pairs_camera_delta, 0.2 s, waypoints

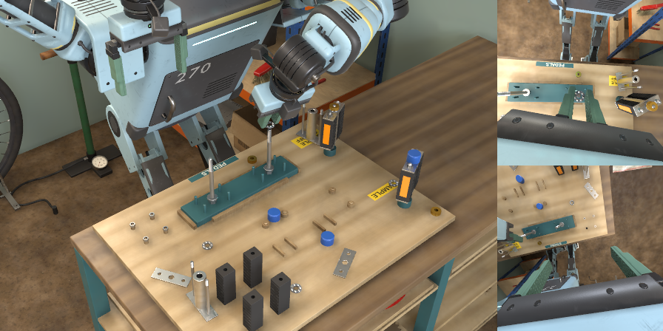R -167 -155 1104, 0 77 64, -79 39 -47, 110. L 42 -94 1293, -22 42 88, 88 -31 37, 20. Base. Camera 1762, 0 -77 -64

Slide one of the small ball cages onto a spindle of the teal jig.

R: position x=+0 y=+0 z=+0 | L: position x=+0 y=+9 z=+7 rotation rx=-0.2 ry=+0.0 rz=+0.0 grip=-6 | base forward=+0 left=+0 turn_left=+0.0
